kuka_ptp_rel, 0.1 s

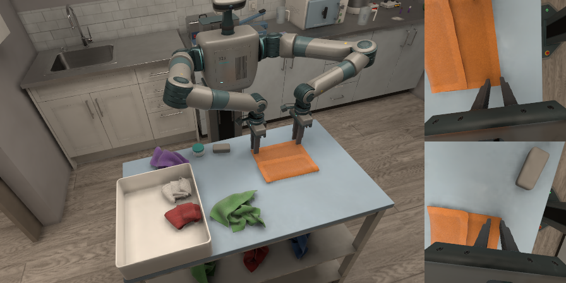R joints 102 16 -113 116 -88 67 9, 479 -11 866, 0 0 -100, -100 1 0, 25. L joints 97 45 -109 126 86 -76 -10, 483 204 866, 0 0 -100, -100 2 0, 28. Torso joints 664. Base. Camera 1363 -387 1761, -74 14 -66, 25 96 -7

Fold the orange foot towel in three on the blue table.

R: PTP_REL {A1 -0.13, A2 -0.03, A3 -0.09, A4 -0.06, A5 -0.16, A6 -0.07, A7 0.02}
L: PTP_REL {A1 -0.16, A2 -0.02, A3 -0.07, A4 -0.06, A5 -0.19, A6 0.09, A7 0.00}
